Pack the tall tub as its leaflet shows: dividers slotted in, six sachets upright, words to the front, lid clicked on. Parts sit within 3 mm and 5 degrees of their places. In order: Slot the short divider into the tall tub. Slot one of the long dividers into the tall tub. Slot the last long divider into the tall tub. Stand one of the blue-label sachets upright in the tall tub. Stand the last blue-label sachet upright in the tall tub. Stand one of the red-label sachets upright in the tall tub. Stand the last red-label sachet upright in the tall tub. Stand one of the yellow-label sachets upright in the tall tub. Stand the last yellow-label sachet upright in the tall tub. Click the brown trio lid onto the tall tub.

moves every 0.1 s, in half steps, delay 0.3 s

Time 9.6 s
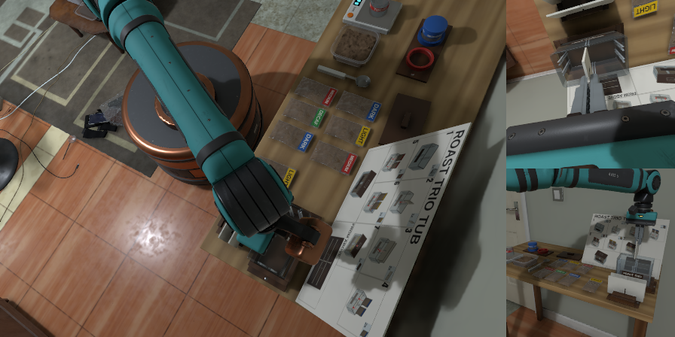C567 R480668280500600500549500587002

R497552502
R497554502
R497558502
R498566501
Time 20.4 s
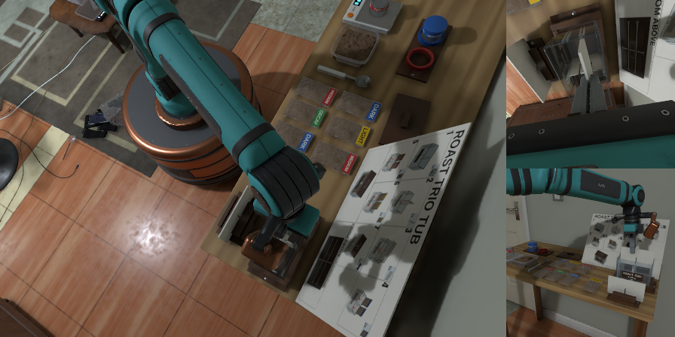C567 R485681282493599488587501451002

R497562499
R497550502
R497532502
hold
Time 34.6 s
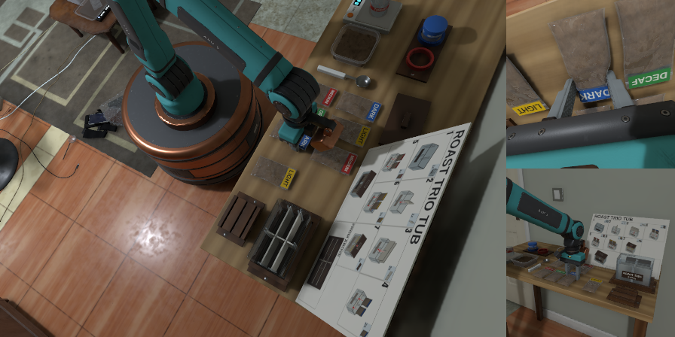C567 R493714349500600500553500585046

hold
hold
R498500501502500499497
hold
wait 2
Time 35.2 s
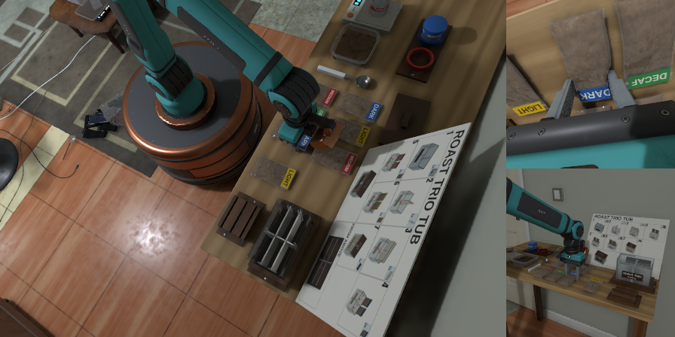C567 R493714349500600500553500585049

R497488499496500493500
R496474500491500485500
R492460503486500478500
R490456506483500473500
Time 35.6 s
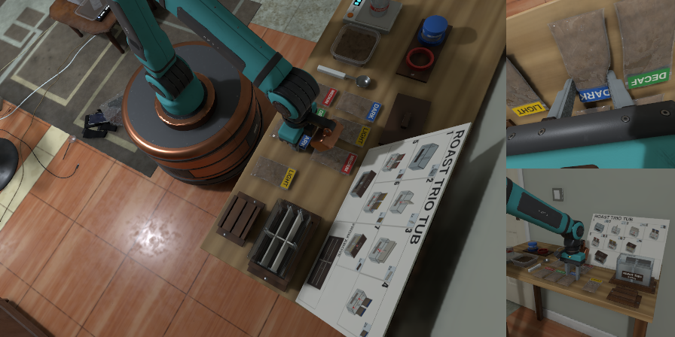C567 R493714349500600501553499585046

R490460506481500469500
R488464507480500468500
R487470506480500468500
R487472506480500468500
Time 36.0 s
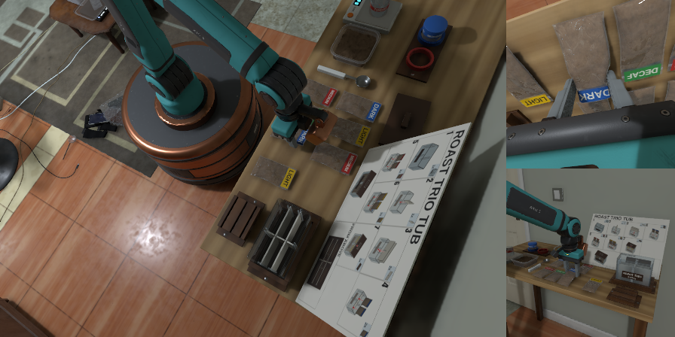C567 R492709349511599494553499585046

R487476506481500469500
R486478508481500469500
R486478508480500468500
R485480509480502468500
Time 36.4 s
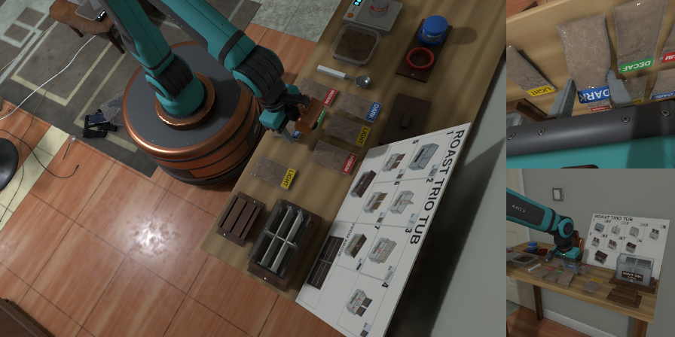C567 R491704350528594483553499585046

R482482509480502468500
R482480509481500469500
R480476510483500473500
R478466507485500476500
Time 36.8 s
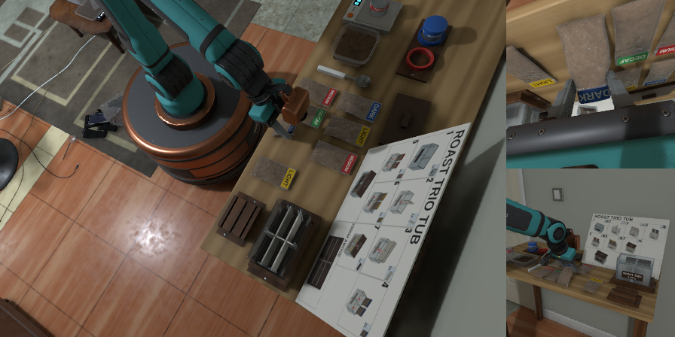C567 R489701351544586474553499585046

R478444490487500480500
R479422470488500481500
R483404442488498481500
R488396416488498481500
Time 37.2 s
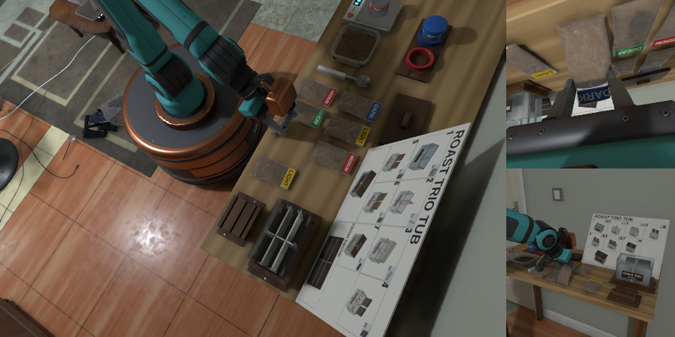C567 R486696352555576466553499585046

R492396395488498481500
R494398382488500479500
R496408374486500480500
R495418368485500479500
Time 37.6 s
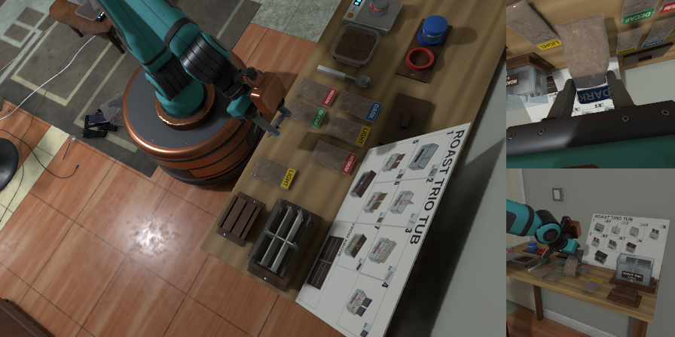C567 R484682343563568463552499586046

R496434360485498479500
R495448354487498478500
R494464348488500479500
R493474346488500479500
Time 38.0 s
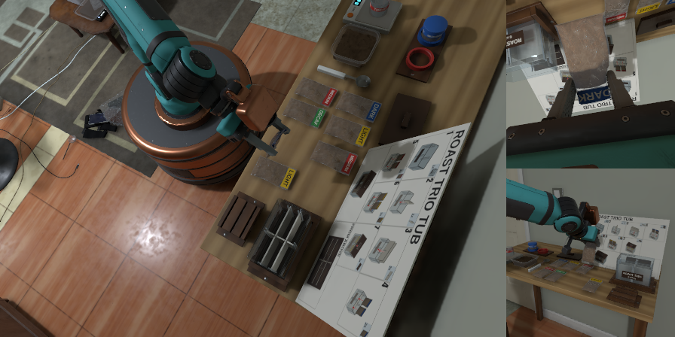C567 R484668324570559459551499586046

R494486346487500478500
R494492346487500478500
R494498349487500477500
R495500355486500480500
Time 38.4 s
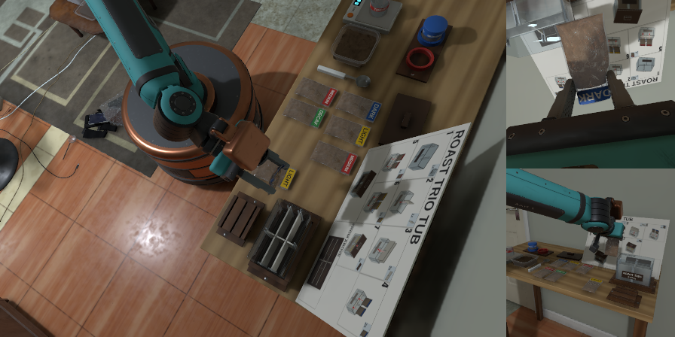C567 R484661300576548456550499586046

R495500378488500484500
R496498405490500487500
R497498442
R495498471497500495500
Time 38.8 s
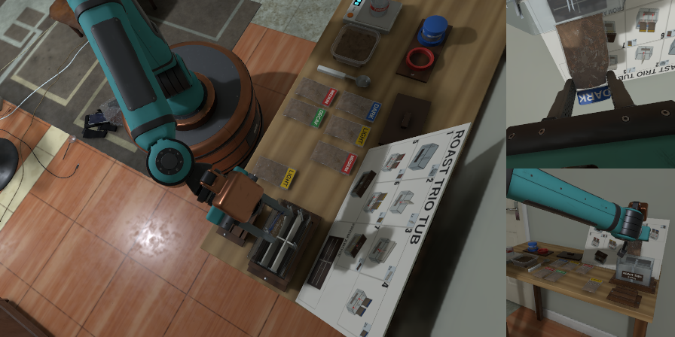C567 R484661277581536454550499587046

R496500489
hold
hold
hold
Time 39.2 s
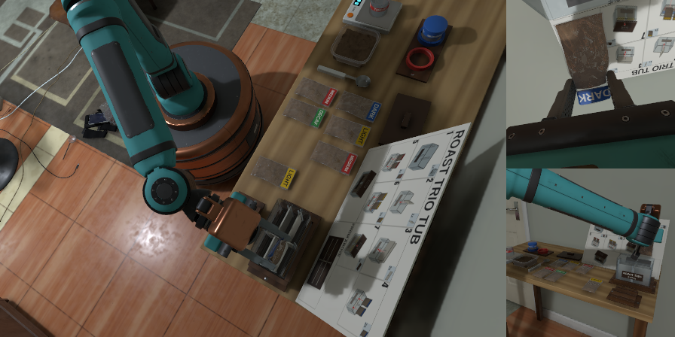C567 R484661267583531453549500587046

R496516498498500497500
R497534495498502492500
R497554495
R498564497
R497570499
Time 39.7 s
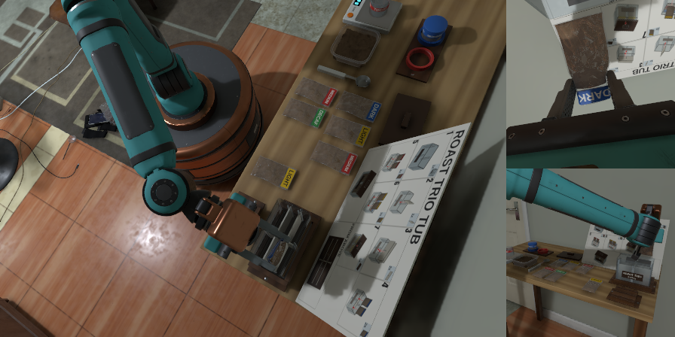C567 R484661267583531453549500587046

R498572501
R499570503
R500560504
R498542504
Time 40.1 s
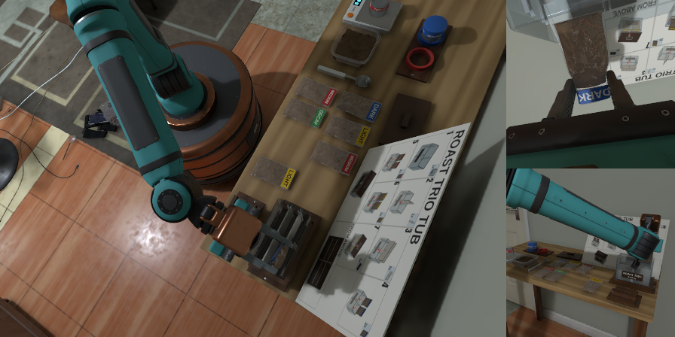C567 R484670266583528452550499586046

hold
hold
hold
R498502501
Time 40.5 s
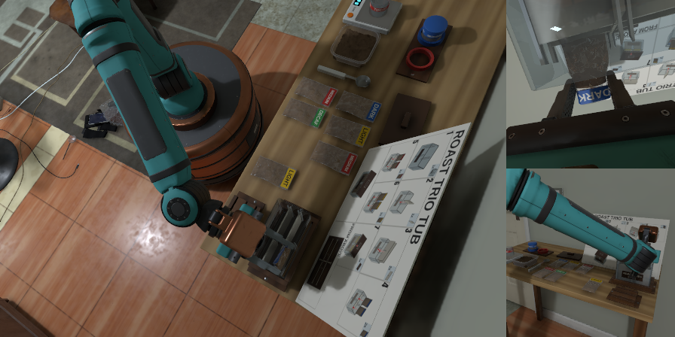C567 R484680266583528452550499586046

hold
R498500501500500500520
hold
hold
hold
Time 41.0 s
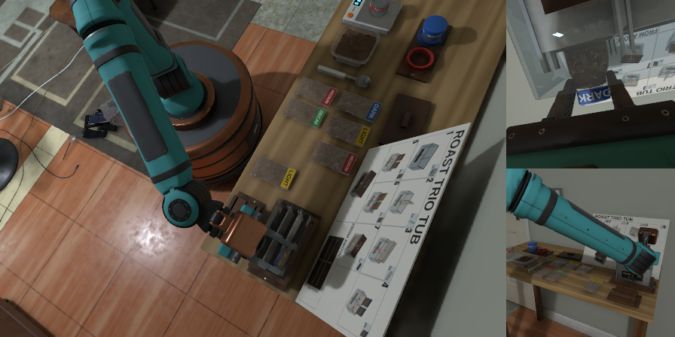C567 R484681266583528452550499587046

hold
hold
hold
hold
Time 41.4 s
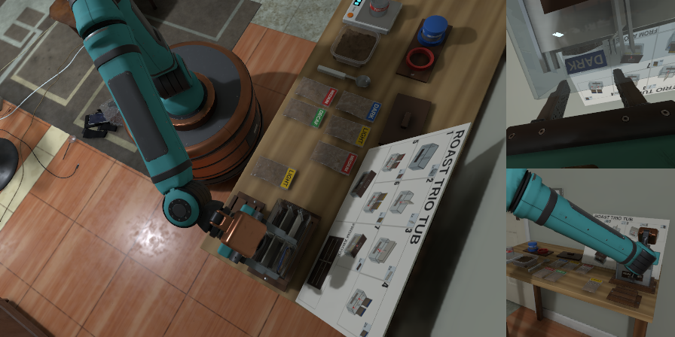C567 R484681266583528452550499587066

hold
hold
hold
hold
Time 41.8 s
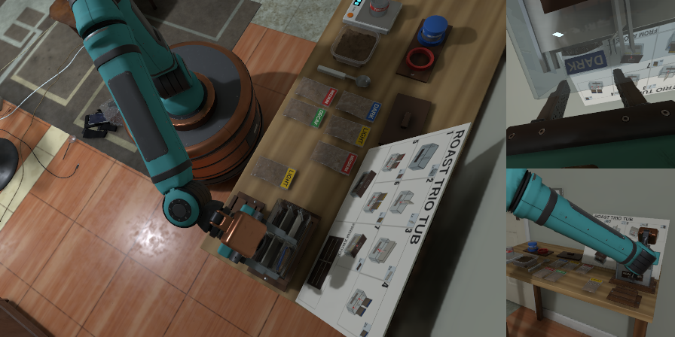C567 R484681266583528452550499587066

R494482510501500502500
R494466522503500505500
R508460546508500514500
R525470571512500521500
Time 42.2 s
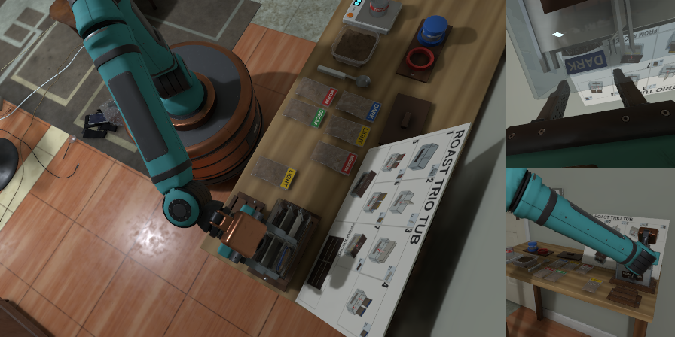C567 R484681266583528452550499587066

R544484597517500529500
R560496616520500535500
R565502624520500539500
R567504628520500539500
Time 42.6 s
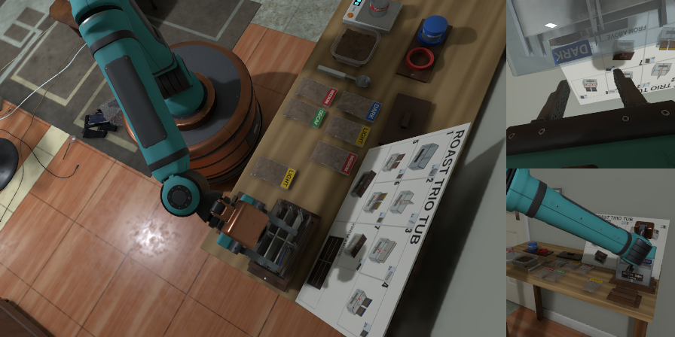C567 R485676272582534453550499587066

R567510628520500539500
R568514629522500538500
R568520630523500540500
R568524630524500542500
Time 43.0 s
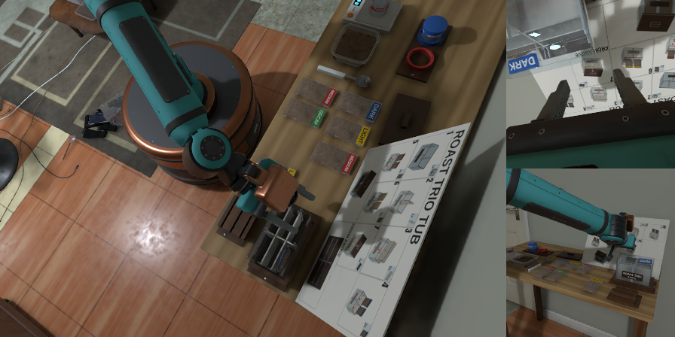C567 R496676291573555459550499587066

R567526630522502543500
R567530630524502542500
R569536631524502542500
R568540629524500541500
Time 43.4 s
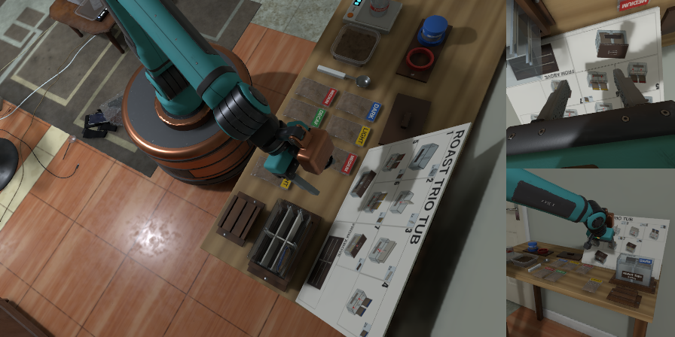C567 R507679311559573467550499587066

R569544629524500541500
R567546630523500540500
R567550630523500540500
R566554628524500541500
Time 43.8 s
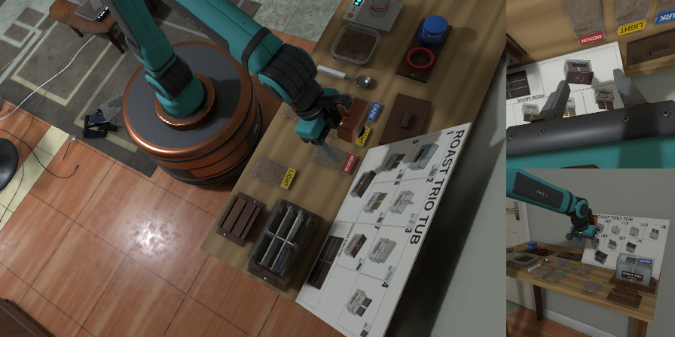C567 R519684332541588476551500586066

R563566618524498541500
R555578605525498539500
R539582579520498530500
R523576551515500521500
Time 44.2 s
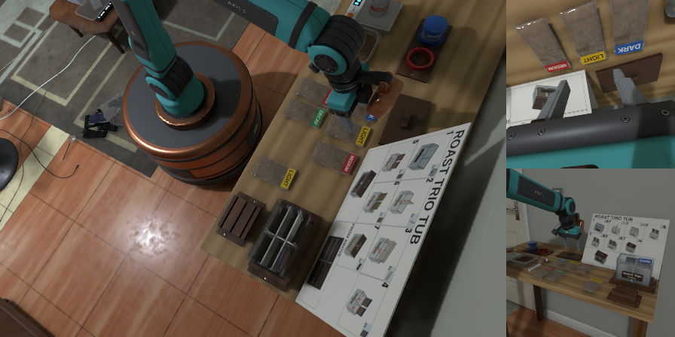C567 R530691352521597487551501586066

R509554527
hold
R499512505
hold
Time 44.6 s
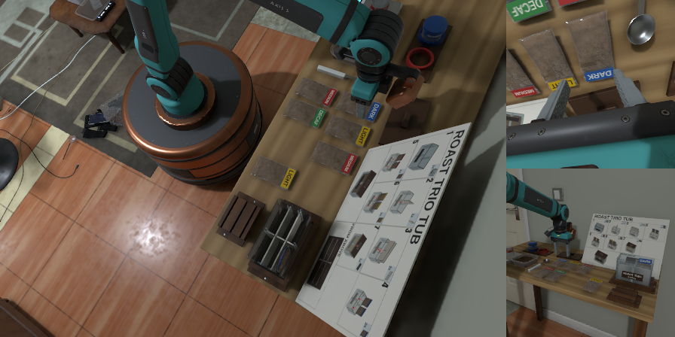C567 R537703365503600497550501587066

hold
hold
R503514501502498499500
R507530500
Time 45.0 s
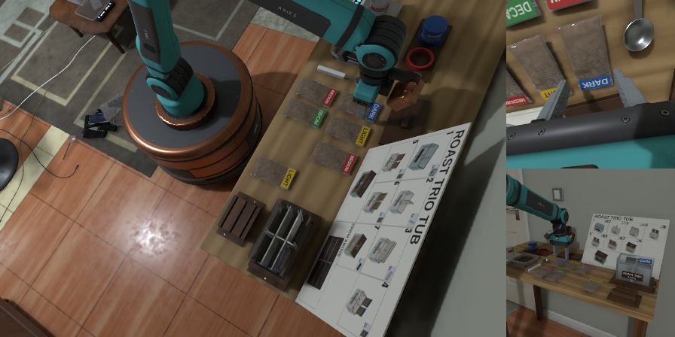C567 R538707367500600499550500586066

R507542500
R503544501500498500500
R501530502
R498516501
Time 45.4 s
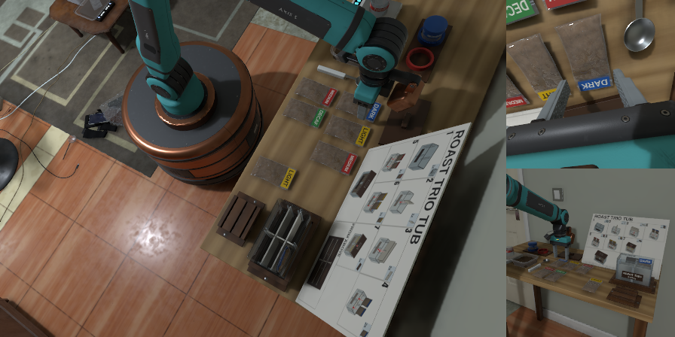C567 R538709367500600500550500587066

hold
R498502501500500500481
hold
hold
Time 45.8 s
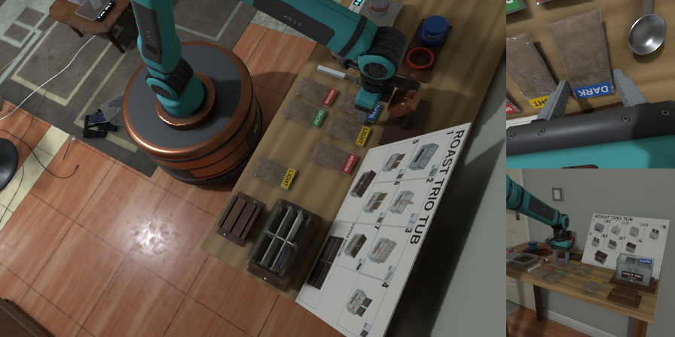C567 R539714367500600500549500587066

hold
hold
hold
hold
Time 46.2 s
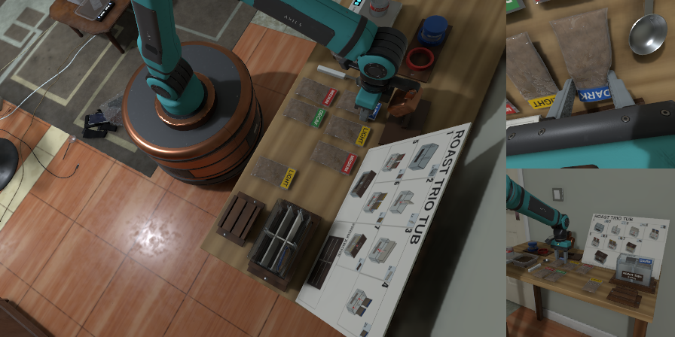C567 R539714367500600500549500587048

R496488500496500493500
R494474501492500486500
R492460502487500477500
R490454506486500471500
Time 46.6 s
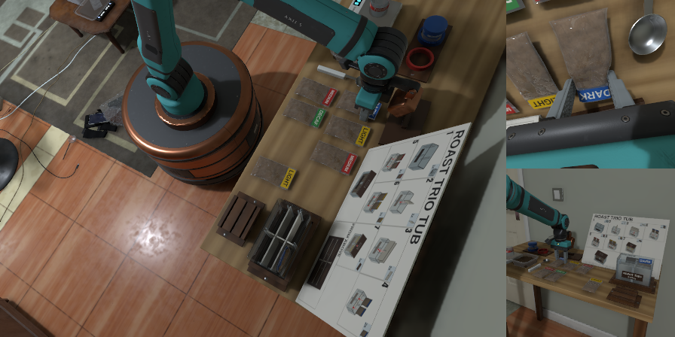C567 R539714367500600500549500587048

R490458506485500469500
R488464507482500469500
R488470507482500469500
R488474507481500467500
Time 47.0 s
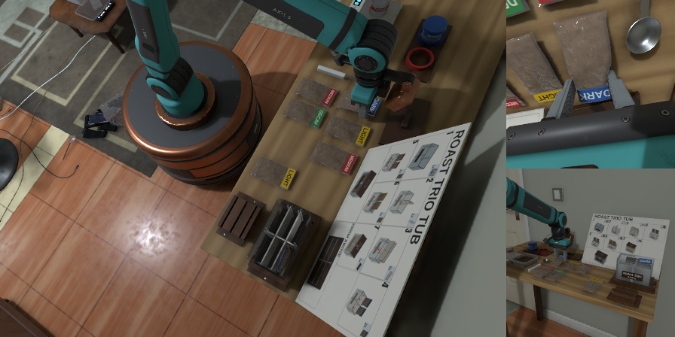C567 R539710367509599495549500587048

R488476507481500467500
R486478508481500467500
R486478508482500469500
R484480509482500469500
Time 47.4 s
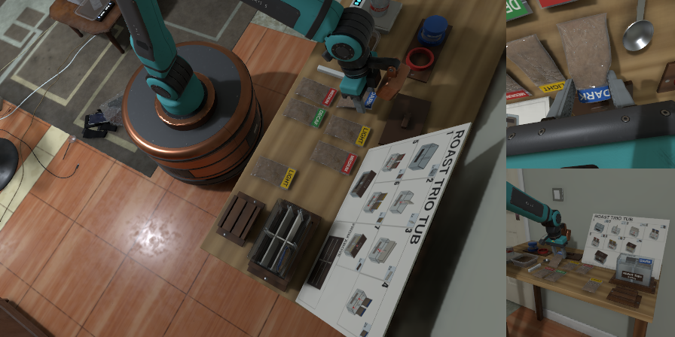C567 R537705368526596486549500587048

R484480509482500469500
R483482510482500469500
R480478509483500470500
R479470507485500474500
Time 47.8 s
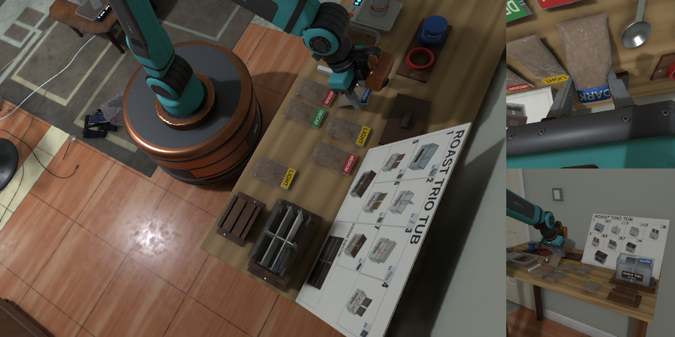C567 R535701369544587476549500587048

R472448495488500479500
R463426479490500483500
R457408448490500483500
R453400425490500483500
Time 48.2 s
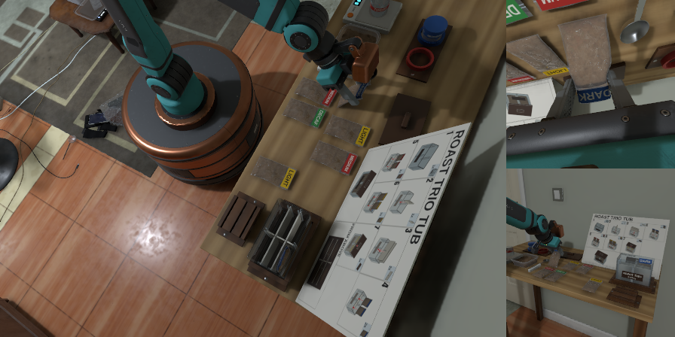C567 R533698370555578469549500587048

R453400405489500481500
R450402395489500481500
R448408387489500481500
R444416380489502481500
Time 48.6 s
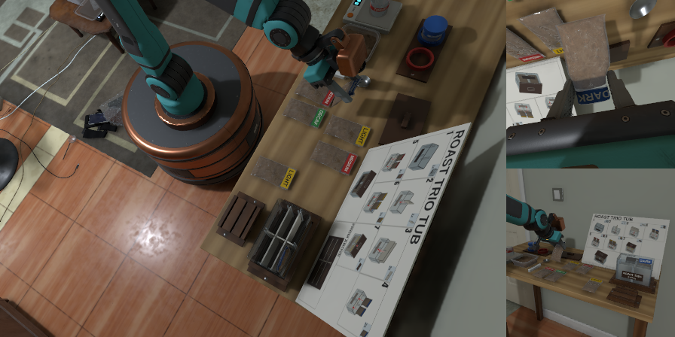C567 R527685364562570465549500587048

R443428374489502481500
R443440369488502482500
R441456366487500482500
R439468362487500482500
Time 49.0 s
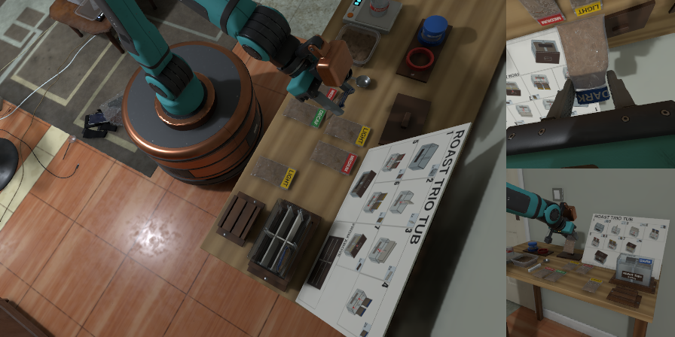C567 R520671347569562462549499587048

R436480362489502481500
R436488360489502481500
R436494360488502482500
R438498360487502480500
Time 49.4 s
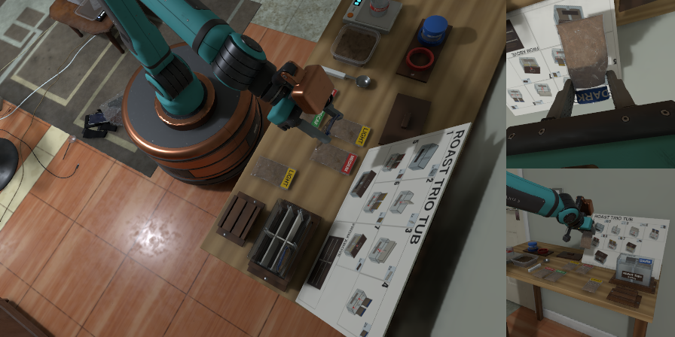C567 R511663326575552459548499587048

R439498362487502480500
R441498370488502482500
R449498389489502485500
R458498413493500488500
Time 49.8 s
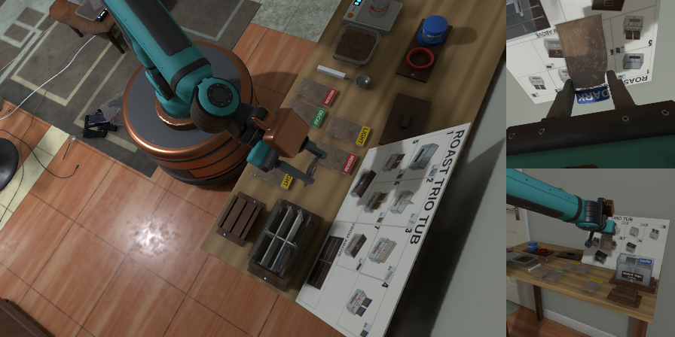C567 R502661305579542456549499587048

R474498446495500491500
hold
hold
hold
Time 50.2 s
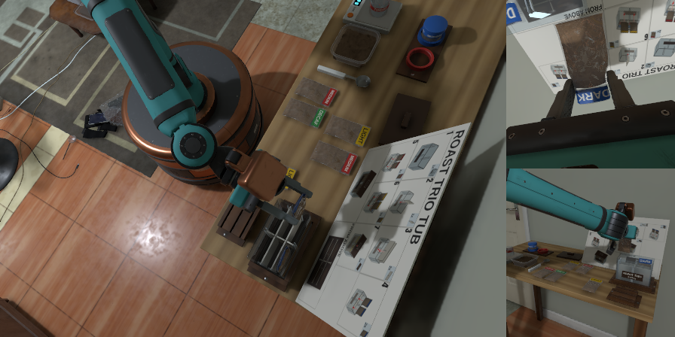C567 R494661286582533454549499587048

hold
hold
hold
hold
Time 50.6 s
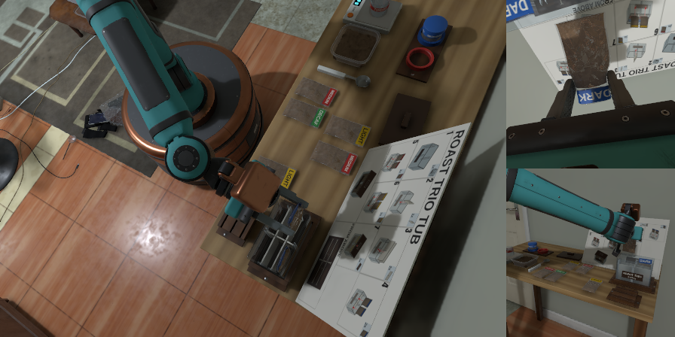C567 R493661283583531454549500587048

hold
hold
R495516498496504497500
R495534496494506497500
R496552498494506497500
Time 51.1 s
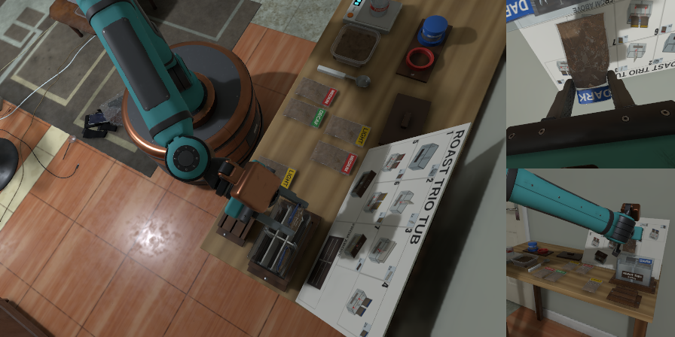C567 R493661283583531453549500587048

R496562498
R496570500
R496572500
R498570501
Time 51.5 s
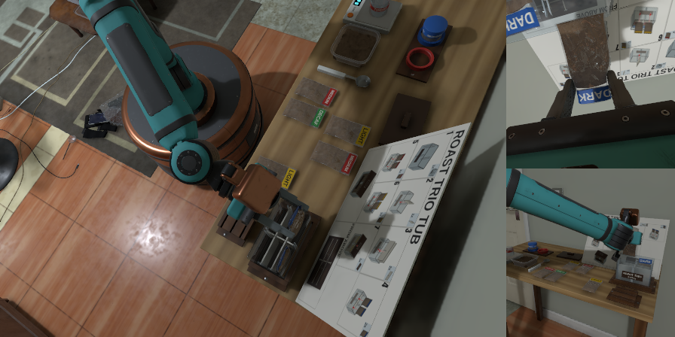C567 R493666282582528451551501586048

R498560501
R498540501
R497522502
hold
